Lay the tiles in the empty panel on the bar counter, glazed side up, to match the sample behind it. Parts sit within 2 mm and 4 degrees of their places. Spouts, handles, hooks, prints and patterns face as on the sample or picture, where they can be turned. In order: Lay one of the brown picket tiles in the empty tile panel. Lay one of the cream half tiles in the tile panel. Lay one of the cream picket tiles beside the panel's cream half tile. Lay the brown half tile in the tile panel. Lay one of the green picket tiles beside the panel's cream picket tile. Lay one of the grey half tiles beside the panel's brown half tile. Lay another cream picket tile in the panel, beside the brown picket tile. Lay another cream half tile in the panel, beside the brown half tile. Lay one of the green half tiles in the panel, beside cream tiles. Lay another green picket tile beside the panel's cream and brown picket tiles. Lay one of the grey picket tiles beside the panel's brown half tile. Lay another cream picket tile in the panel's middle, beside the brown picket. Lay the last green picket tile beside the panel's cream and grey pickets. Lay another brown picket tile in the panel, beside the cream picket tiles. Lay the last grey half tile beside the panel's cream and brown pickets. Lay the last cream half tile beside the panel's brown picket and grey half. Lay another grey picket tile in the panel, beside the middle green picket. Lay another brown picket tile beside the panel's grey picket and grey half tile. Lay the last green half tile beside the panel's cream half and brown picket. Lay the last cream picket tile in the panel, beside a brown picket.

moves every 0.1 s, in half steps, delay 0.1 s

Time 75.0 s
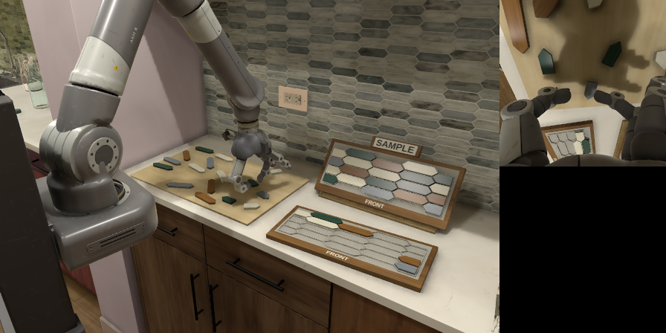C525 R494641524505600505569493572037t500468658i530619662m500529660r470625657e446493481

R414498592499504502500i500503497
R413500593499504502500i500506494
R411500592499506502500e447516544
R414500592e445520542
R414500592502504501500e449522540
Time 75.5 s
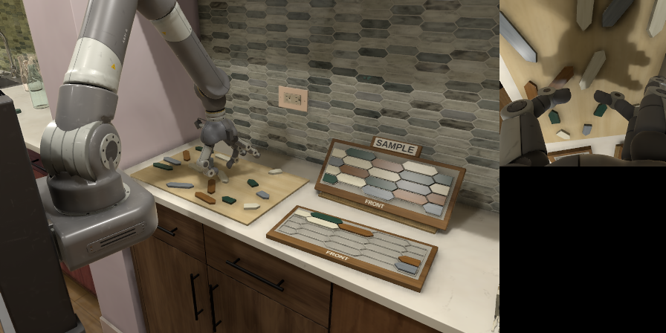C525 R472641548505600504573494568037t500468658i530618663m500529660r470625657e431496493

R415502590501506503500
R426510578
R441522562500502500500
R460522541
R477516523502500501500
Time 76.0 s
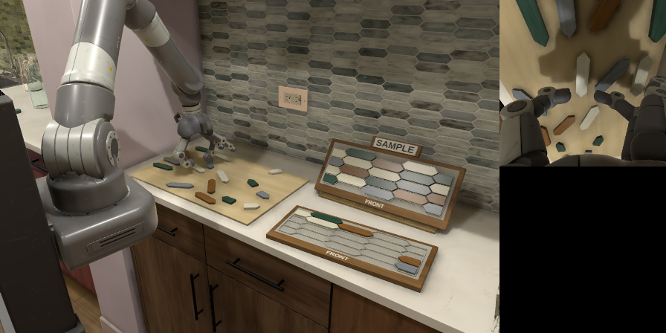C525 R449644571504600502575495566037t500468658i530619662m500529660r470625657e419504504

R491510510
hold
R500502500
hold
R501500498
hold
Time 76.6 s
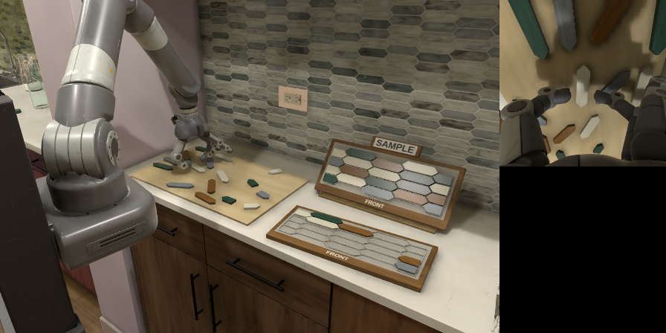C525 R447646574504600503575495566037t500468658i530619662m500529660r470625657e418507507

R500502500t500505500m500496500
R502510501500502500500m500495500
R503518502t500505500m500495500
R502518504500502500500t500503500m500495500
R500512500t500503500m500495500
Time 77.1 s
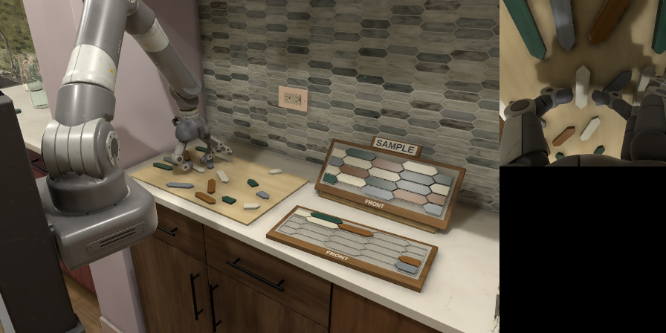C525 R448648574504600503576495565029t500473658i530619662m500525660r470625657e418508508

Rm500495500
Rt500503500m500495500
Rt500504500m500495500
R500500500t500504500m500495500
Rt500504500m500495500
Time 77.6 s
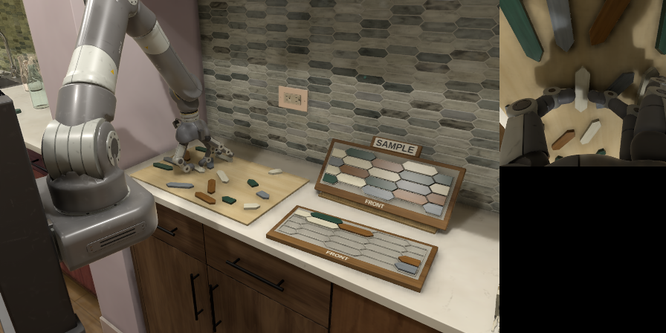C525 R448650574504600503576495564018t500476658i530619662m500517660r470625657e418509509

Rt500500499m500498499r500499501
Rt500501498i500503497m500497497r500494505
Ri500501499r500493506
R500498500t500503499i500500499m500496498r500492506
R500492500i500501500r500492506
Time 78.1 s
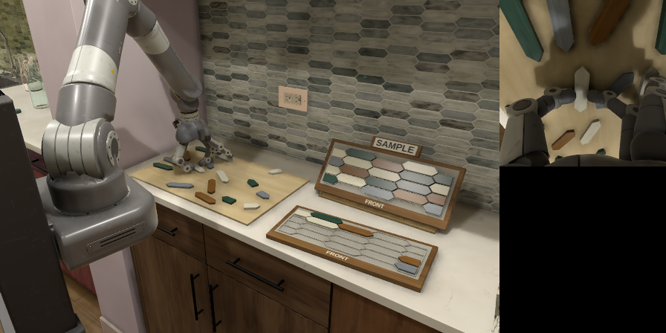C525 R448650574504600503576495564016t500477658i530617663m500517660r470620661e418509509

R502486497500502500500
R508482491500506500500i500501499r500495503
R523478480501514498500i500498501r500497502
R541474467501524498500i500496503
R561474449500538500500
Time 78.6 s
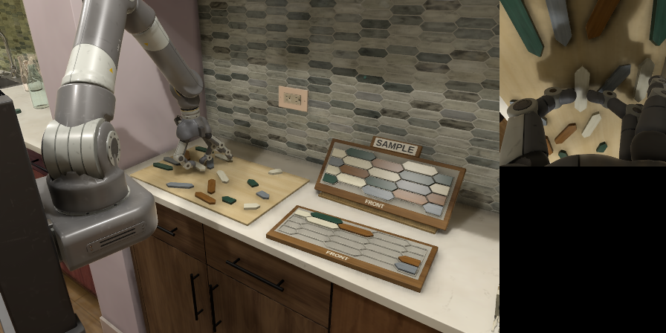C525 R450646572505600503580494560016t500477658i530616664m500517660r470611667e418506506

R577478436500548500500i500496502
R586486426500554500500
R592490420501558498500
R594496418499560497500
R595498419498562499500
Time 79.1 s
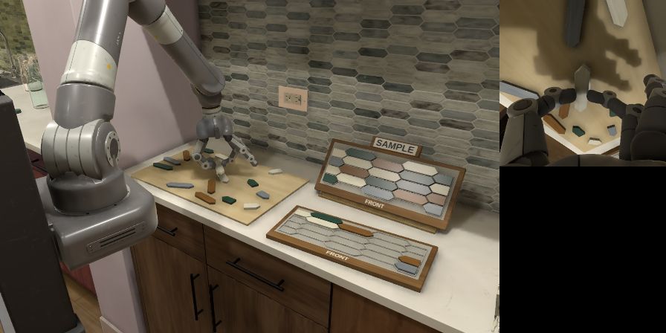C525 R472641554506600502598493518016t500477658i530610667m500517660r470611667e423500500

R595500419498560499500
R595502419498560499500
R595500419498560499500e529514507
R595500419499560497500
R594500421498560496500
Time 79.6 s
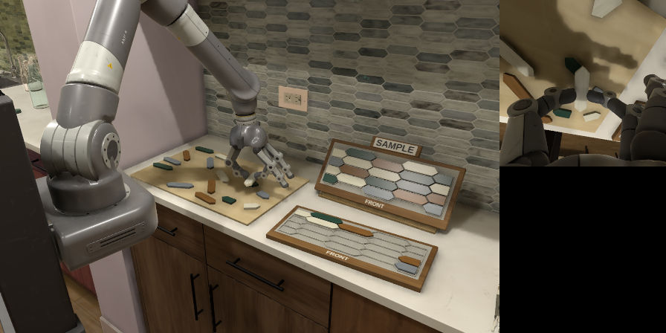C525 R498641531506600497591493459016t500477658i530611667m500517660r470611667e433502499

R595498419497560498500
R596500418498560499500
R596500418498560499500
R595500419499558497500
R595500419498558496500
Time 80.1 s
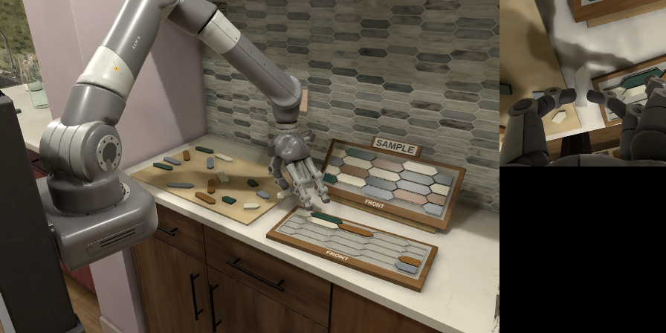C525 R525641508504600492552491415016t500477658i530611667m500517660r470611667e447509502

R595500419498560499500
R595500419498560499500
R596500418498560499500
R596500418498560499500
R596500418498558499500
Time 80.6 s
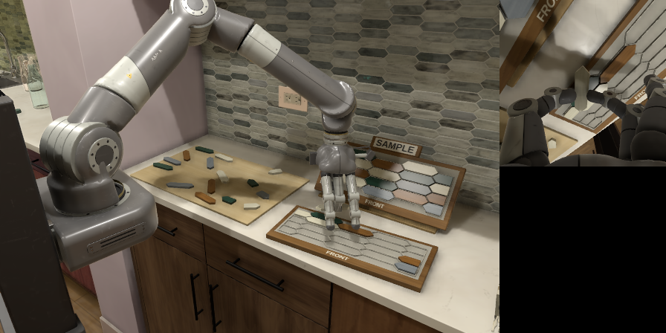C525 R552641485499599489497489401016t500477658i530611667m500517660r470611667e467523501

R594500421498558499500
R581502429498552499500
R566506441499540497500
R547510459501524498500
R531512475
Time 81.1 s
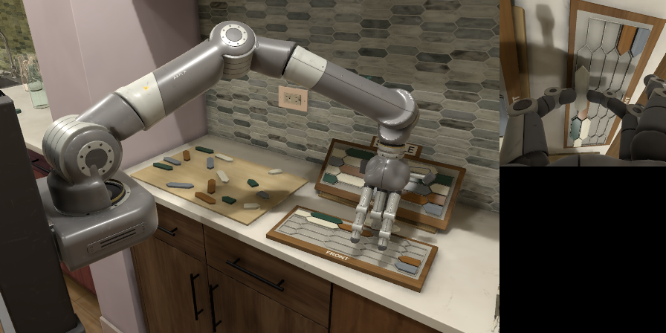C525 R575641465493599489448487415016t500477658i530611667m500517660r470611667e488540490

R515512488499502497500
R504508498
R499502502
hold
R500500500
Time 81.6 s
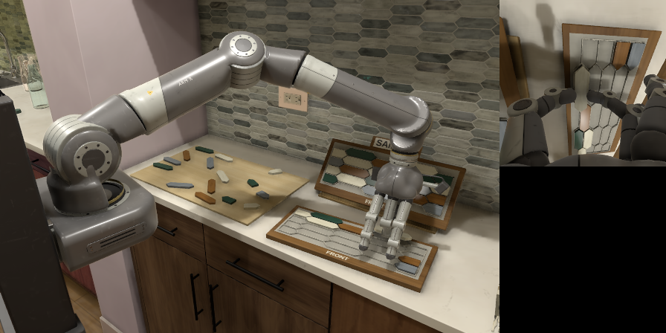C525 R579644462493599490444488418016t500477658i530611667m500517660r470611667e492544487

R500500500
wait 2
R499508502502500501500
R499514502
R499514502
R497510501
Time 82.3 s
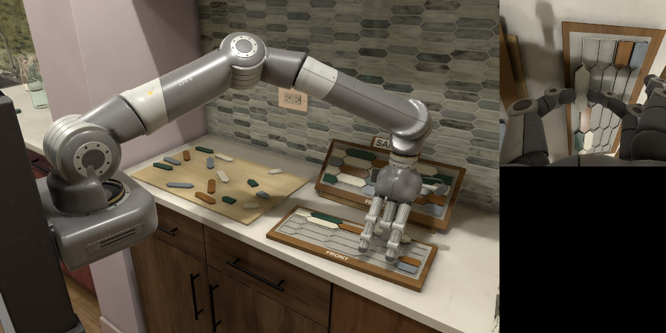C525 R579646462493599490444488418016t500477658i530611667m500517660r470611667e493544487

R498508499
hold
R501502498
hold
hold
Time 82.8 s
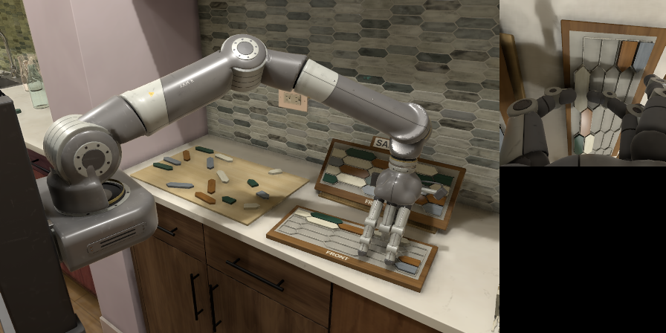C525 R579648462493599490444488418016t500477658i530611667m500517660r470611667e493545487

Rt500502499
Rt500501500m500499500
R500498500t500499500m500501500
R499494502t500498500m500502500
R497486505500498500500t500496500m500504500
R491480513500496500500t500490500i500507496m500512500r500507495
R478478533500492500500t500493500i500509494r500510493
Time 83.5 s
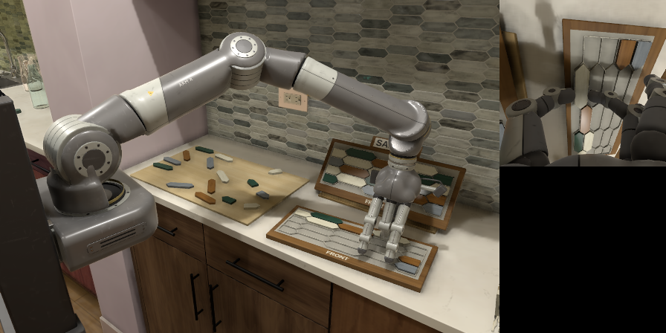C525 R579646463493599490445488417022t500475659i530611667m500520660r470611667e492544487

R460476555500486500500i500510493r500510492
R440480575500480500500i500507494r500507494
R424486588503474499500e428456557
R417494591503472499500i500503497r500503498
R414498592500472500500
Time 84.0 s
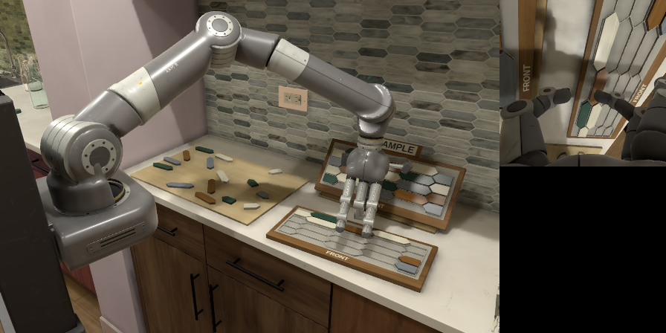C525 R564641481496600491461490408037t500469658i530623658m500529660r470623658e479534498

R411500592502472501500
R410498591502472501500
R414498592502472501500
R417500594502472501500
R424500598502474501500
